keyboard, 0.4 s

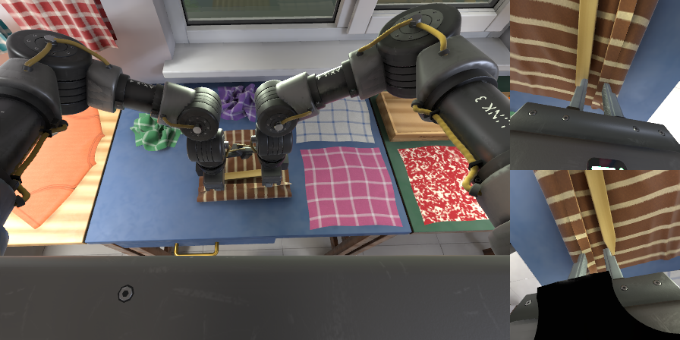R 38 649 322, 0 100 5, -5 -5 100, 31. L -104 660 314, 0 100 6, 4 6 -100, 28. Base. Head 0 62. Camera 1474, 0 88 47, 100 0 0

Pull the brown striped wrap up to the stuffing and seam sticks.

R> r3 x1 L> r2
